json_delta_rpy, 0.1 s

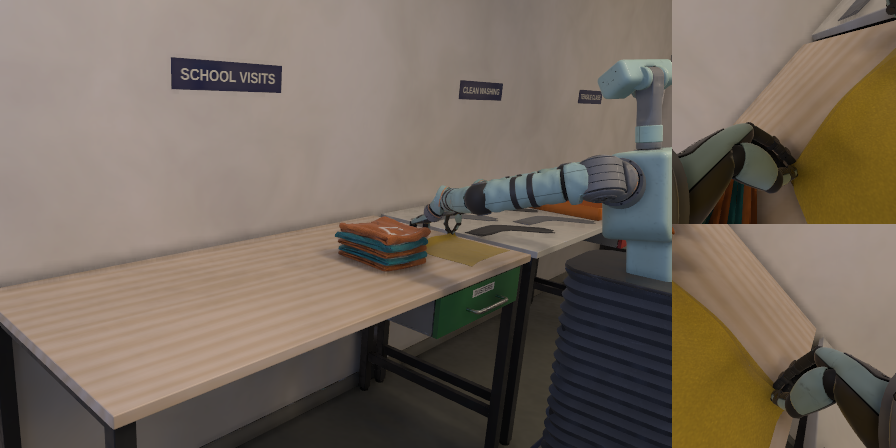R 702 -124 826, 5 0 -100, 100 3 5, 0, tips 13 35 102, 17 48 104, 4 49 104. L 689 110 827, 5 1 -100, -100 -3 -5, 0, tips 14 -36 103, 18 -46 104, 3 -45 103. Base. Camera -407 1681 1336, 67 -71 -24, -72 -69 5

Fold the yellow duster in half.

{"right": {"position": {"x": -0.9, "y": 0.2, "z": 5.5}, "rotation": {"roll": 0.1, "pitch": -0.3, "yaw": 0.0}, "middle": {"middle_x": -0.1, "middle_y": -1.3, "middle_z": 0.3}}, "left": {"position": {"x": -1.4, "y": -0.4, "z": 5.8}, "rotation": {"roll": -0.3, "pitch": -0.9, "yaw": 0.0}}}
